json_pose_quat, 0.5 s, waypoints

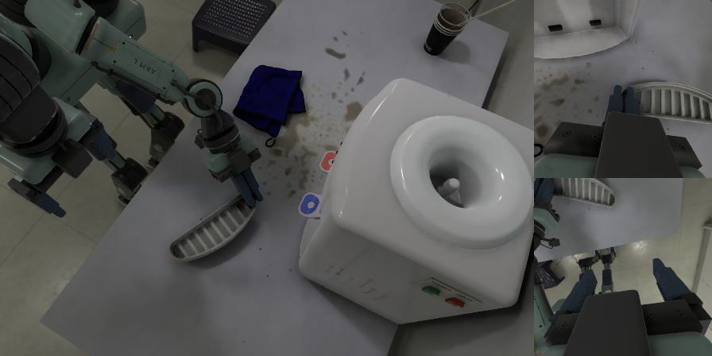R 329 -277 276, 0 0 -100, 0 -100 0, 94. L 512 -97 51, 68 -28 -68, -38 -93 0, 7. Camera 637 -353 794, -15 38 -91, 86 50 7
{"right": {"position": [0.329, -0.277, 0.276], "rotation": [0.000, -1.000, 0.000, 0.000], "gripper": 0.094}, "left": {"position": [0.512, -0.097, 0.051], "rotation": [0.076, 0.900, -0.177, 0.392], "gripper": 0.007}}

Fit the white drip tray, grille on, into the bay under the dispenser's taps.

{"left": {"position": [0.531, -0.108, 0.052], "rotation": [0.164, 0.837, -0.373, 0.366], "gripper": 0.000}}
